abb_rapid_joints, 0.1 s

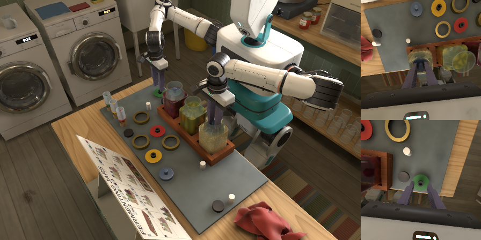R joints 125 72 -116 126 -77 90 -128, 347 -306 945, 0 0 -100, 0 -100 0, 45. L joints 133 33 -107 109 -54 87 -111, 374 122 1054, 0 0 -100, 0 -100 0, 25. Torso joints 314. Base. Camera 887 641 1824, -40 -57 -72, -80 60 -3
T_ROB_R: MoveAbsJ [125.2,72.1,-115.6,126.4,-76.9,90.4,-128.0], vmax, fine, tool0;
T_ROB_R: g_MoveTo 44.8;
T_ROB_L: MoveAbsJ [132.9,33.4,-107.4,109.0,-54.2,87.1,-111.2], vmax, fine, tool0;
T_ROB_L: g_MoveTo 24.7;
Set_torso [314.1];
Set_base [0.0,0.0,0.0];

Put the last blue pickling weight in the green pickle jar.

T_ROB_L: MoveAbsJ [134.4,33.0,-105.6,106.2,-52.2,90.4,-112.2], vmax, fine, tool0;
T_ROB_L: g_MoveTo 29.7;
